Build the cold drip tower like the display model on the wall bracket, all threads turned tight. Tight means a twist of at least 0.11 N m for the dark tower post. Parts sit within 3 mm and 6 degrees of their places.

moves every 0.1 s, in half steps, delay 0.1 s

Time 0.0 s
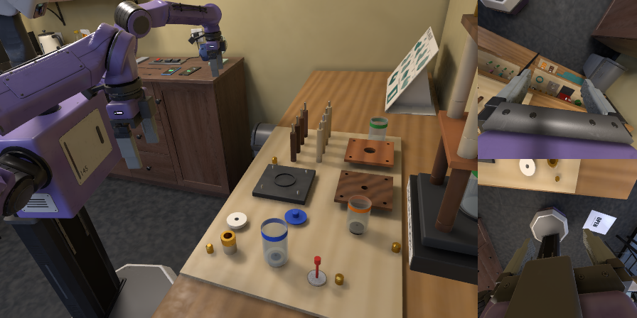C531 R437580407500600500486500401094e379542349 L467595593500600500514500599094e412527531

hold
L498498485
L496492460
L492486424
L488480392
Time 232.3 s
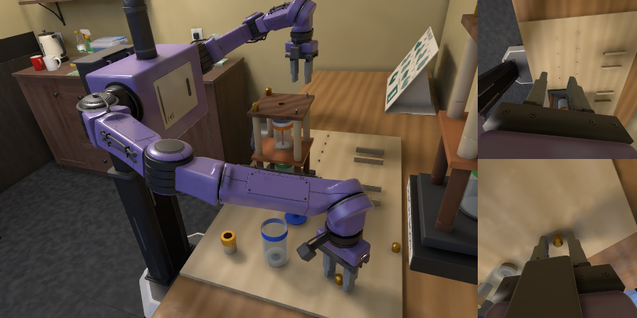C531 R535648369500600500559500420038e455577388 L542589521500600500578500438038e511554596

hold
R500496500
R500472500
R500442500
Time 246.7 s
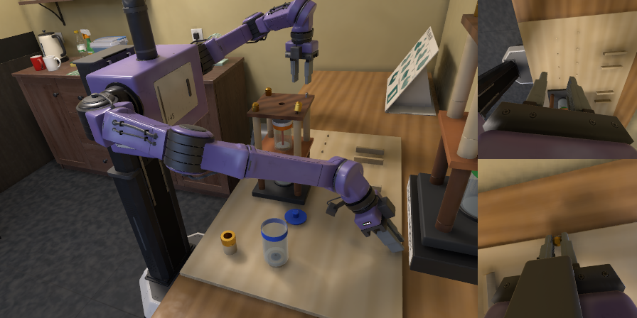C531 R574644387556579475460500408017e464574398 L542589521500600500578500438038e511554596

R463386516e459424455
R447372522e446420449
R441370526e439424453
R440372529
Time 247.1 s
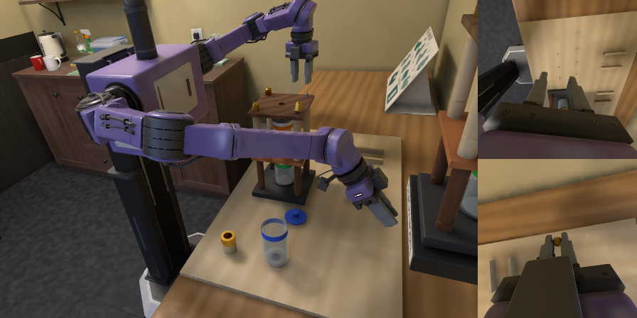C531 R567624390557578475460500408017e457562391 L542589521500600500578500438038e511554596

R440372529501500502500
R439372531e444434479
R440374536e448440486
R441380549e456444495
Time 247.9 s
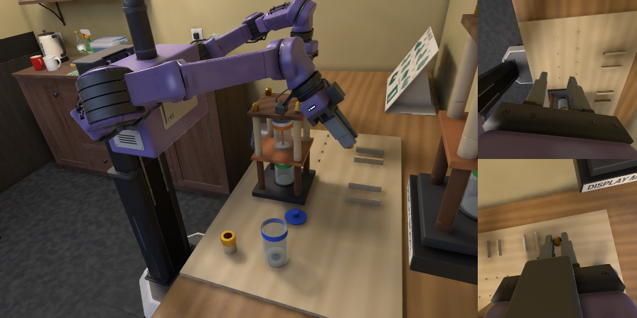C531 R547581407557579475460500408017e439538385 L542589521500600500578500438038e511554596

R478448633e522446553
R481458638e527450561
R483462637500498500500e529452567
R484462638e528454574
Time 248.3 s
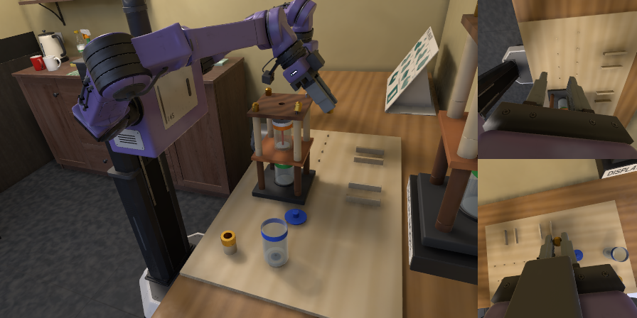C531 R542572431556579475460500409017e442528394 L542589521500600500578500438038e511554596

R484464638e529456579
R483478637e529464583
R483496627e529472579
R489524590e524488556
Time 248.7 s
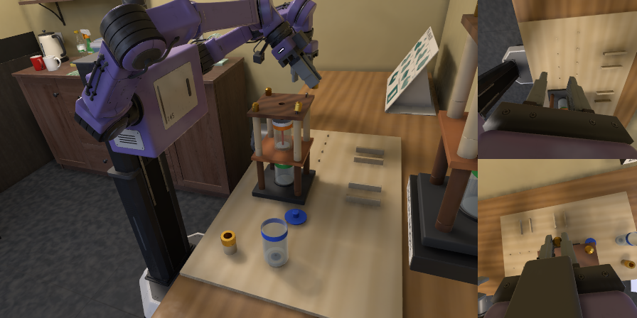C531 R539567456556579475460500408017e448520408 L542589521500600500578500438038e511554596

R494542546e519502526
R497538514
R498520501
hold
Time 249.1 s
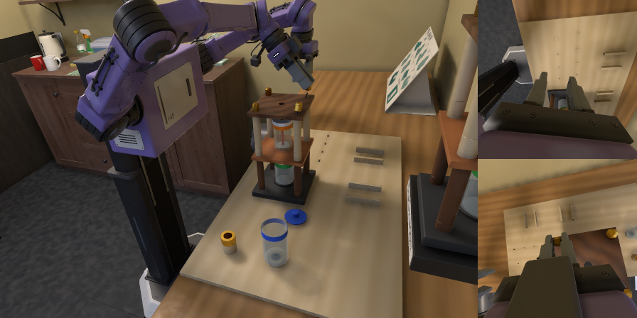C531 R538572465557579475460500408017e451519415 L542589521500600500578500438038e511554596

hold
hold
R500500500
R500502500
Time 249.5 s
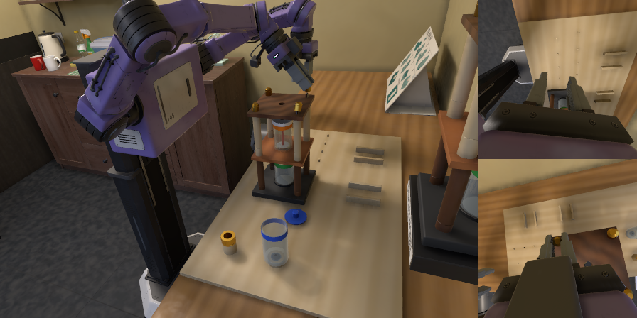C531 R537573465557579476460500408017e451520415 L542589521500600500578500438038e511554596

R497502502
R498502504
R498502504
R498506501
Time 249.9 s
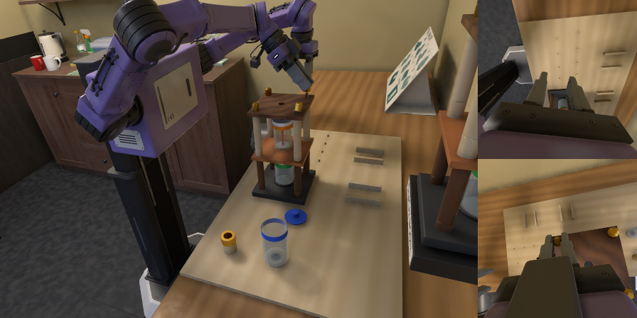C531 R537573465557579476460500408017e451519415 L542589521500600500578500438038e511554596

R500510500
R499512498
R500512500
R500510500
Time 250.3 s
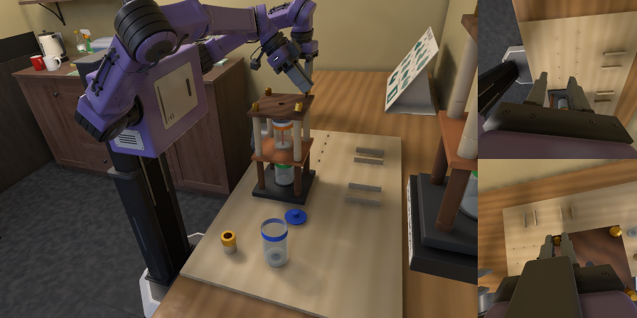C531 R537575465556579476460500408017e452520416 L542589521500600500578500438038e511554596

R500510500
R500512500
R499512498
hold
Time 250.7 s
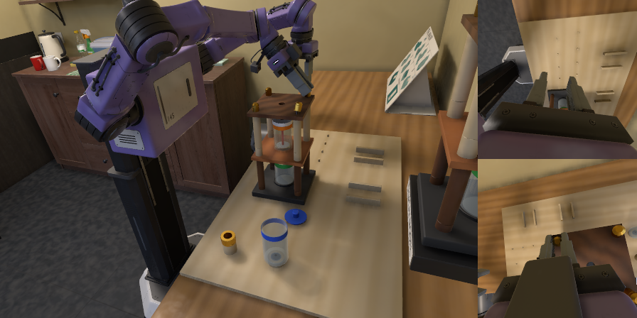C531 R537577465557579476460500408017e452520416 L542589521500600500578500438038e511554596

hold
hold
hold
R500502500500500500521
hold
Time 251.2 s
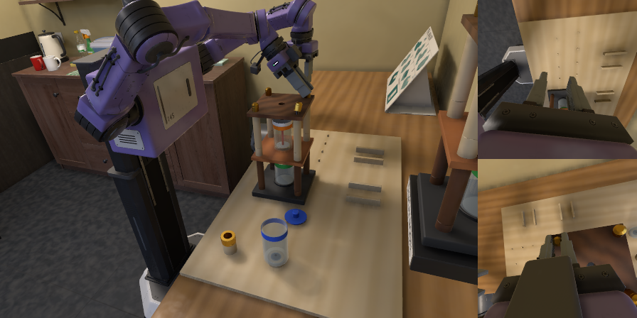C531 R537577465557579476460500408021e452520415 L542589521500600500578500438038e511554596

R500500500
hold
R500484500
R500460500e493494500
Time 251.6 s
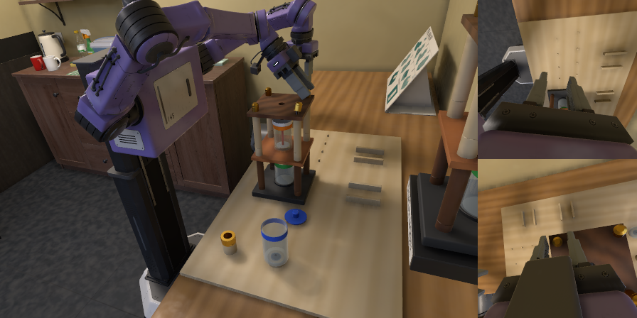C531 R537578465557579476460500408038e452520415 L542589521500600500578500438038e511554596

R493430493501498502500e483488492
R479406478500496504500e468482480
R457420454499492510500e452486455
R432466427500486514500e439502423
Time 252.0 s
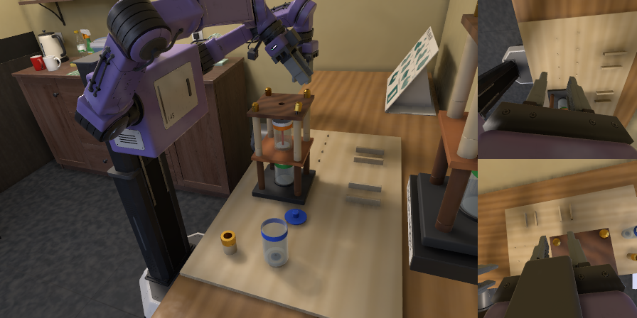C531 R535565463556580477462500408038e449518414 L542589521500600500578500438038e511554596

R415516407500482519500e430522398
R408542397501480521500e424538387
R407552398501478521500e420548392
R406556401501478521500e415558400
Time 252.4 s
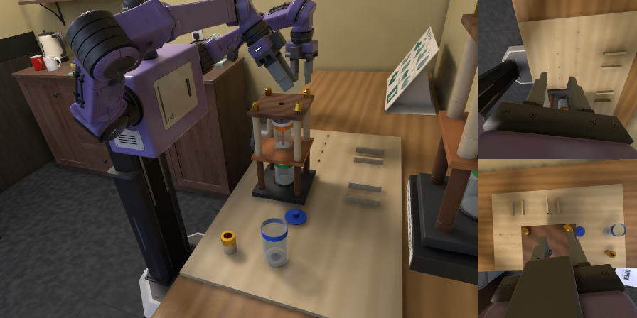C531 R521566446549585483473496404038e437521398 L542589521500600500578500438038e511554596

R404556402501478521500e409568409
R406556401503480519500e403576419
R406554401503478519500e398582430
R406556401503478519500e394586442
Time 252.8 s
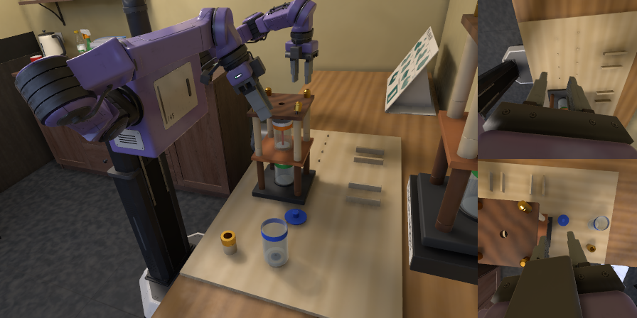C531 R504576428542590490487496401038e421532380 L542589521500600500578500438038e511554596

R407562403503478519500e393592454
R412570407505480518500
R417584415504480517500
R427598423504482514500
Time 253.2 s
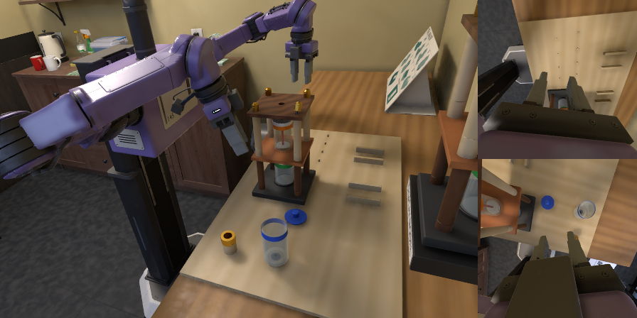C531 R488587411533594498501497400038e402549371 L542589521500600500578500438038e511554597

R439616437503486512500
R453628452503490508500
R468636468502492506500
R481638481
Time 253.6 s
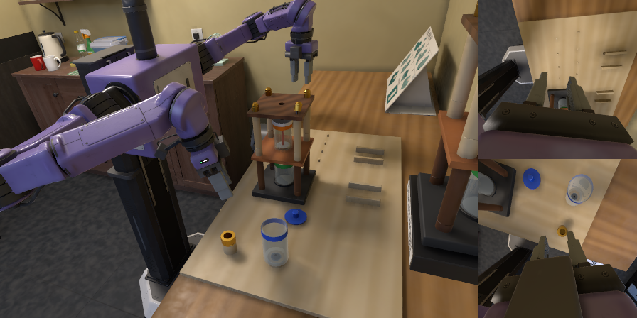C531 R478608400527596503510500400038e386564370 L542589521500600500578500438038e511554596

R490626492
R493602497
R497566499
R498532501
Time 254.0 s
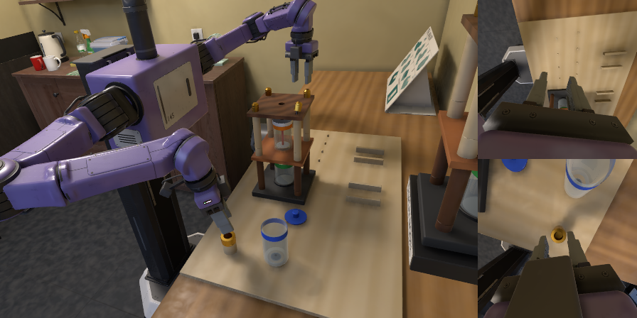C531 R476629398525597503511501401038e382570371 L542589521500600500578500438038e511554596

R500510500
hold
R500500500
hold
R500500500500500500518
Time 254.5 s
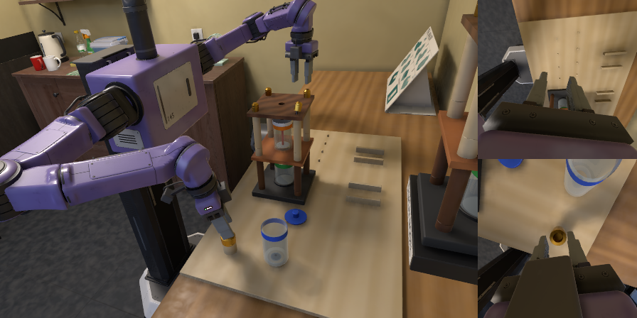C531 R476632398526597503511500401038e382570371 L542589521500600500578500438038e511554596

hold
hold
hold
R501508502
R501524502
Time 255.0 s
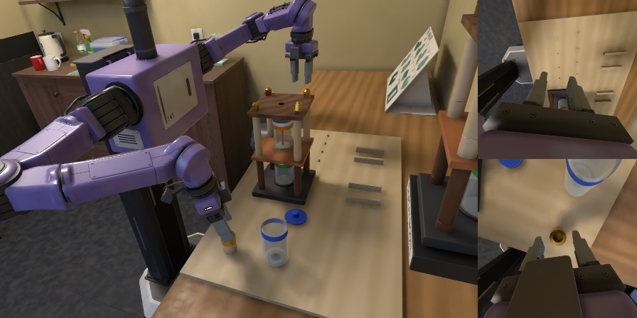C531 R476632398526597503511500401056e382570371 L542589521500600500578500438038e511554596

R498538501
R499544498
R499536498
R500520500
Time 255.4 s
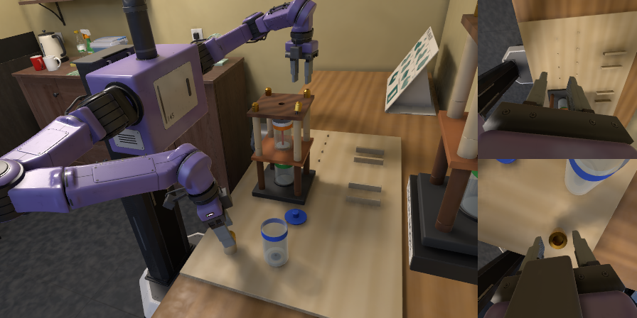C531 R476637398525597503511500401056e383570371 L542589521500600500578500438038e511554596

hold
hold
R498500501
hold
R500500500500500500460
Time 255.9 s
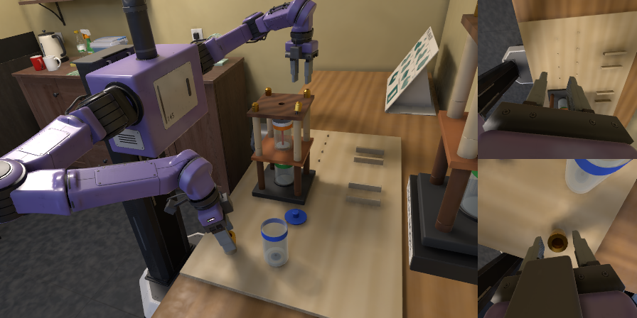C531 R476640398526597503511500401056e383570371 L542589521500600500578500438038e511554596

R500500500500500500460
R500500500500500500464
hold
R500486500
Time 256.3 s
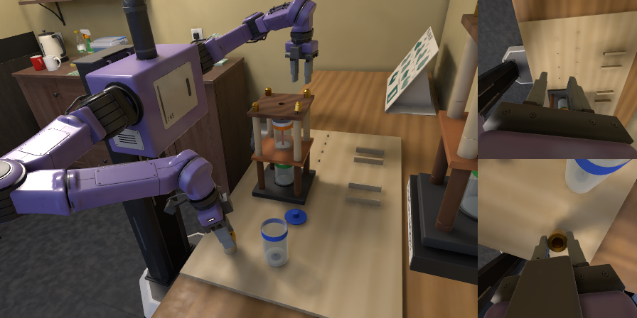C531 R476640398526597503511500401035e383570371 L542589521500600500578500438038e511554596

R500460500
R500422500
R501386502
R502364503
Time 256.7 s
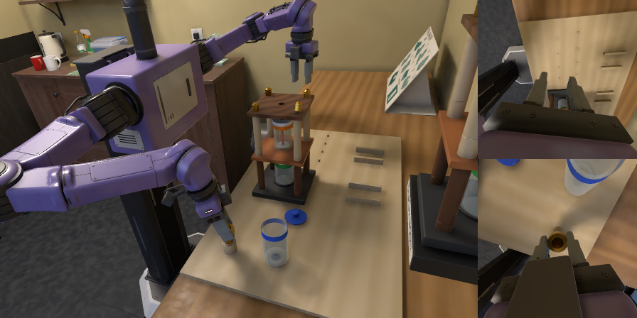C531 R476631398526597503511500401035e382570371 L542589521500600500578500438038e511554596

R503354505
R509354513
R520358528
R535368547
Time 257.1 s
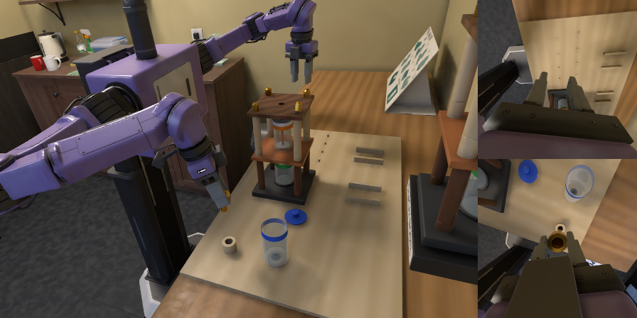C531 R477603400526597503511500401035e385564370 L542589521500600500578500438038e511554596

R549380566e587414495
R561398585e600408505
R570416598500498500500e608406517
R574426605e609406530
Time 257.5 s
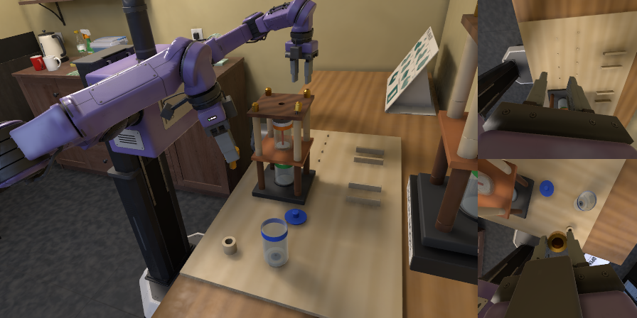C531 R486585412525597503511500401035e398552370 L542589521500600500578500438038e511554596

R575432606e608410543
R576434608e605416554
R576434608e601424566
R577434610e598430575
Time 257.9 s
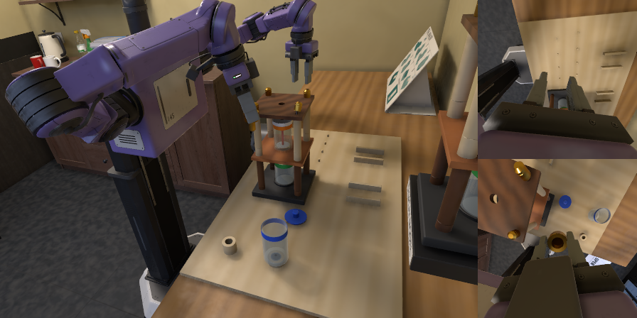C531 R499573431525597503512500401035e417535377 L542589521500600500578500438038e511554596

R576434608e591438584
R577452605e588452586
R574486602e585472581
R560522583e571494559
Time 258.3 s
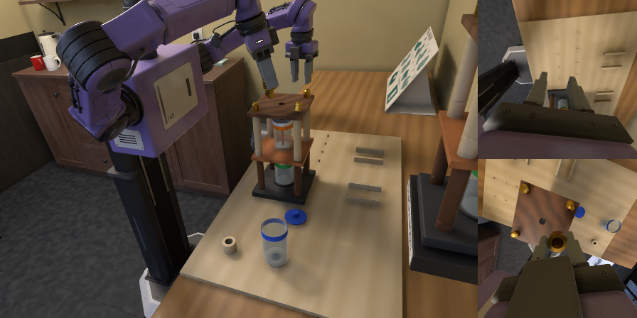C531 R512562451524597503512500401035e435524392 L542589521500600500578500438038e511554596

R537548547
R515550516
hold
hold
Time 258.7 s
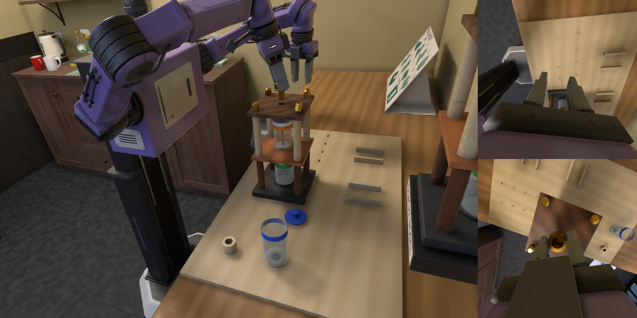C531 R519570460525597503512500401035e444523400 L543589521500600500578500438038e511554596

R499502498
hold
hold
hold
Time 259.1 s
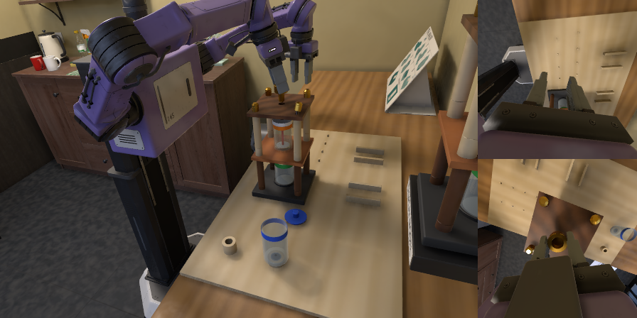C531 R519571460525597503512500401035e444524400 L542589521500600500578500438038e511554596

R498500497
R498500497
R498502497
R499504498
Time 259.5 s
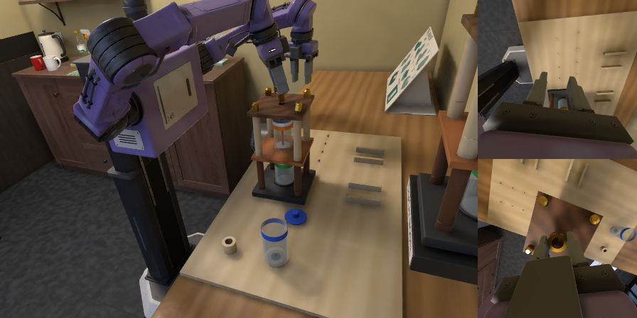C531 R518571459525597503512500401035e444524399 L542589521500600500578500438038e511554596

R500508500
R500510500
R500512500
R500510500
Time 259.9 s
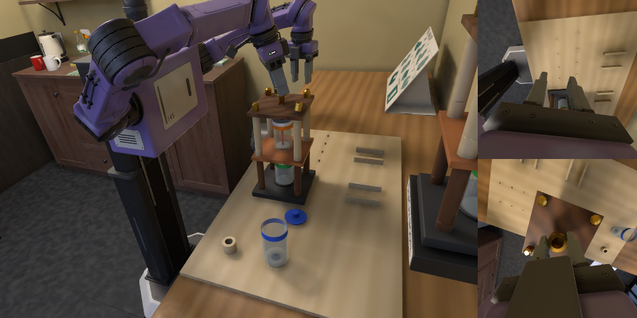C531 R518572459525597503512500401035e444524399 L542589521500600500578500438038e511554596

R500512500
R498510501
R498512501
R498510501
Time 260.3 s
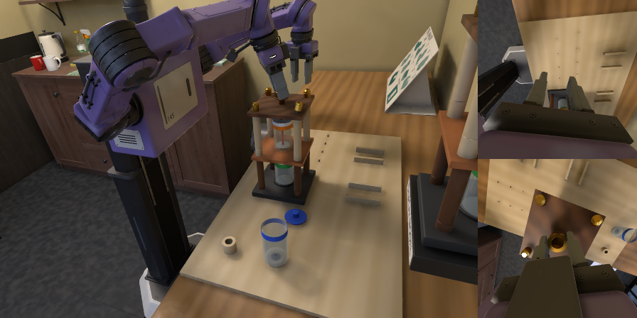C531 R518575459525597503512500401035e444525399 L542589521500600500578500438038e511554596

R500510500
R500510500
R500512500
R500512500e504510495
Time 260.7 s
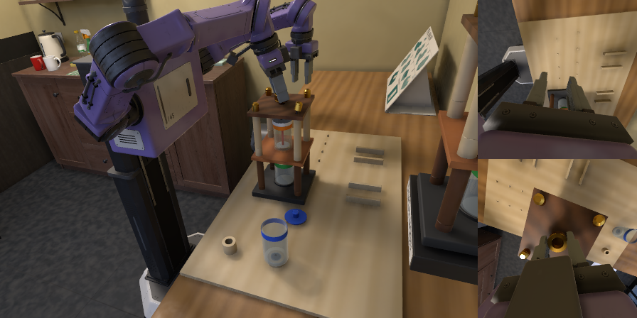C531 R518577459525597503512500401035e445526398 L542589521500600500578500438038e511554596

R500512500
R500508500
hold
hold
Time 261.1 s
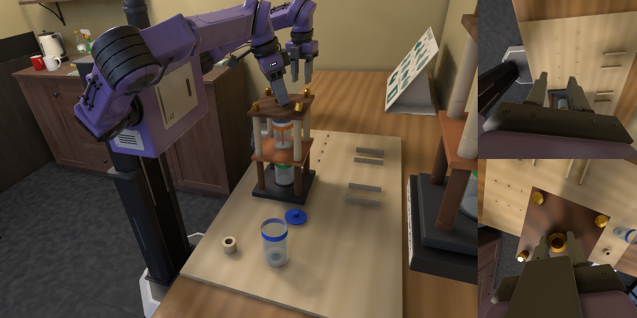C531 R519579459525597503512500401035e445527398 L542589521500600500578500438038e511554596

R500502500500500500515
hold
hold
hold
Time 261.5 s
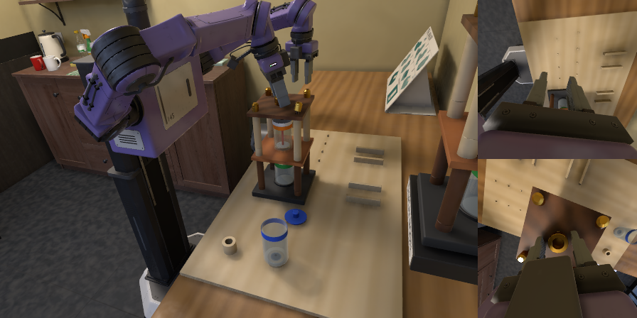C531 R519579459525597503512500401050e445527398 L542589521500600500578500438038e511554596

R497496499
R498476501
R498452497
R494434475499500503500
R488434448499500506500e473490487
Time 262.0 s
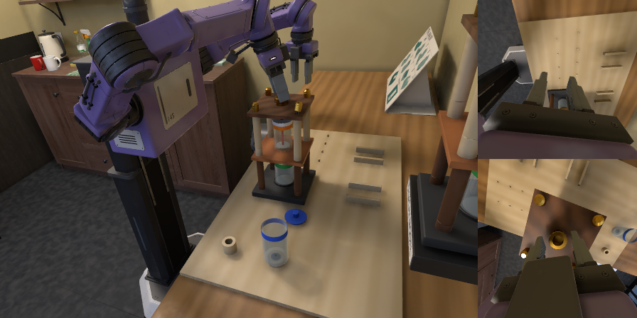C531 R518574459525597503512500401050e444526398 L542589521500600500578500438038e511554596

R481470415499500510500e466510462
R475512390500500512500e462528444
R473544375499500513500e457540437
R472550373499500513500e454544439
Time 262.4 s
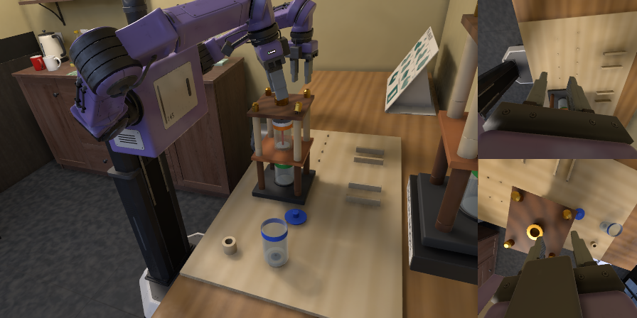C531 R515570443520598503512501401050e439526393 L542589521500600500578500438038e511554596

R470550375497500514500e454544446
R471548376497500514500e456542452
R471550376497502514500e457542459
R473552375497502514500e460542464
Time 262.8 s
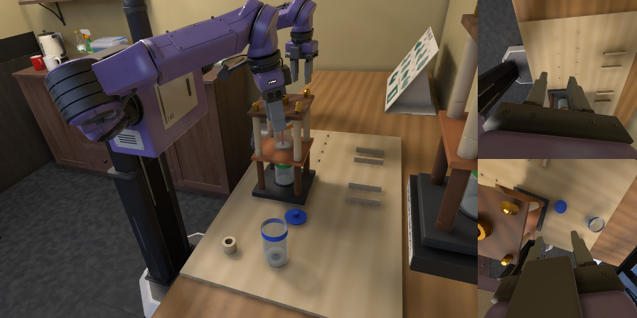C531 R510579420512599502512501401050e430534382 L542589521500600500578500438038e511554596

R472558378497500514500e462544467
R473564382499500513500e467544471
R476580395498500511500e471546473
R479596411498500508500e478550476
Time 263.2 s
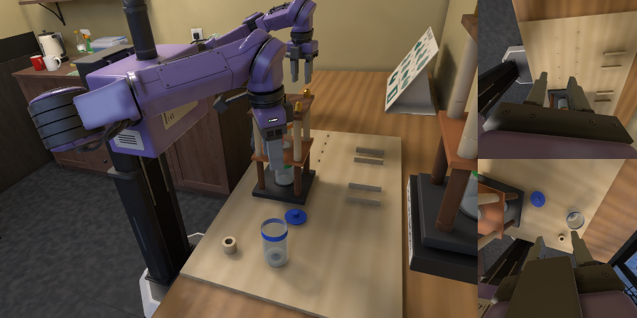C531 R506589398504600501512501401050e423542376 L542589521500600500578500438038e511554596

R484612434497500507500e485550481
R490616454e490546485
R494602475499500503500e498540489
R498578489
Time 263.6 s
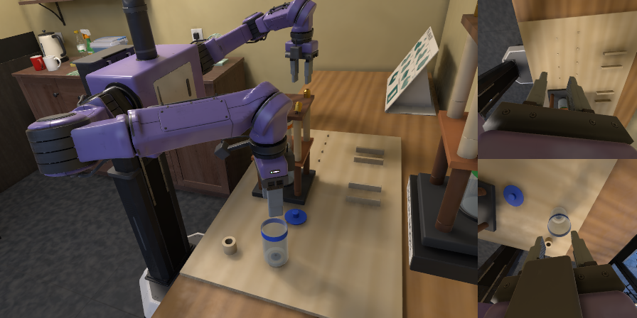C531 R503610387500600500512500401050e420551372 L542589521500600500578500438038e511554596

R499544498
hold
hold
hold
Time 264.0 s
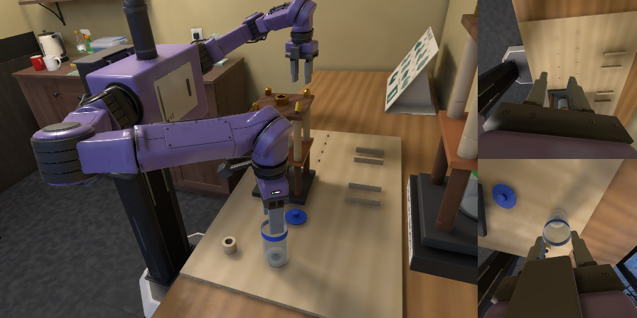C531 R503617386500600500512500401050e420555371 L542589521500600500578500438038e511554596

hold
R500498500500500500530
hold
hold
R500500500
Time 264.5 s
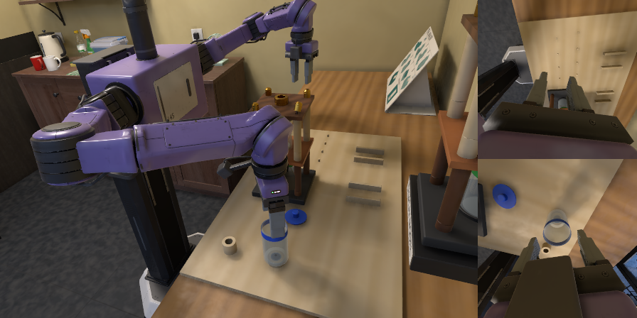C531 R503617386500600500512500401081e420555371 L542589521500600500578500438038e511554596

R500504500
R500526500
R501548502499502498500
R501564502
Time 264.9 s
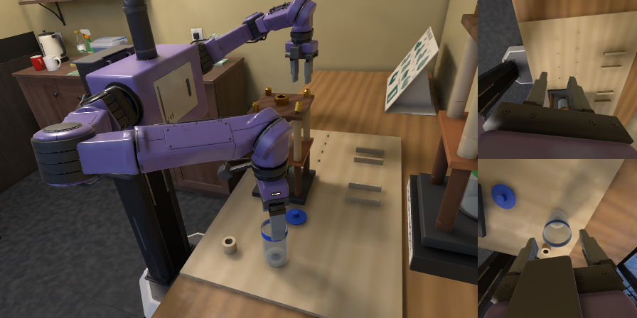C531 R503620386500600500512500401080e421555371 L542589521500600500578500438038e511554596

R502564499
R500544500
R500520500
hold
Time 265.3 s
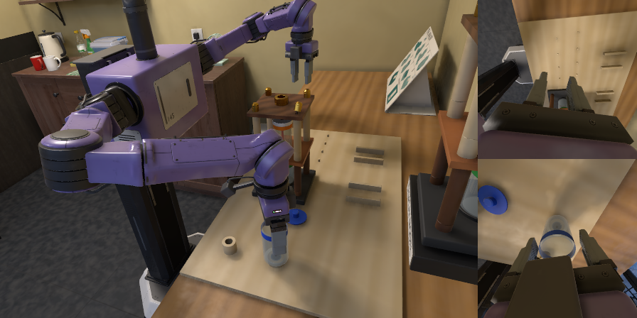C531 R503630386500600500511500401080e422558371 L542589521500600500578500438038e511554596

hold
R500500500500500500473
hold
hold
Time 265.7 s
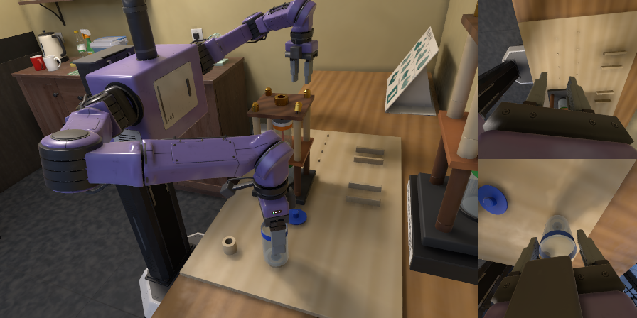C531 R503630386500600500511500401059e422559371 L542589521500600500578500438038e511554596

hold
R500494500
R500472500500500500494e497498499
R500442500
R500402500
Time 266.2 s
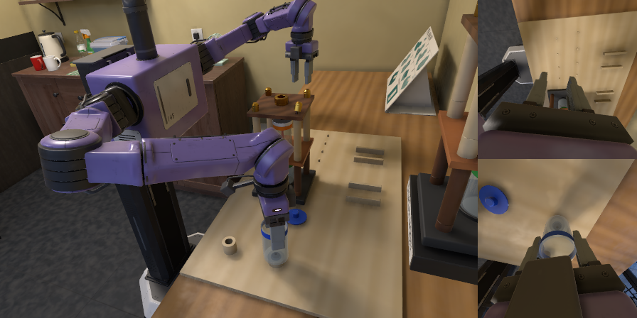C531 R503627386500600500511500401057e422558371 L542589521500600500578500438038e511554596

R500372500
R501354502e498450511
R500350504e502448515
R503352512e507444519
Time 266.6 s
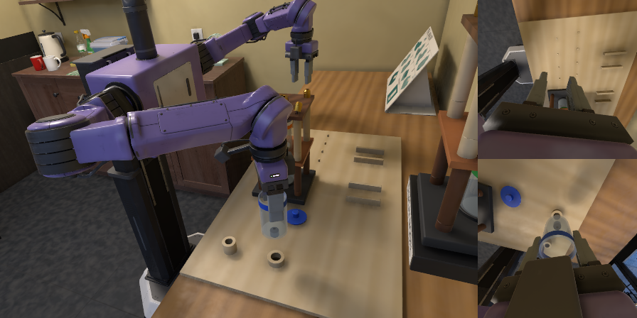C531 R503605386501600500511500401057e420552372 L542589521500600500578500438038e511554596

R504354526e514436526
R511364550e524432534
R515376576e531430542
R521396600e540432548
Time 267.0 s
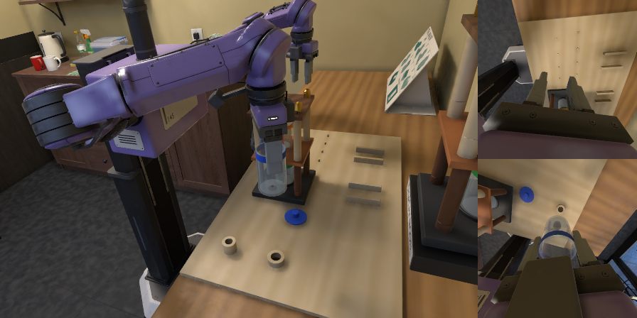C531 R504579392500600500511500401057e422541376 L542589521500600500578500438038e511554596

R525414617e543436553
R527432628500498500500e548442557
R527440632e550444563
R527444635e550448570
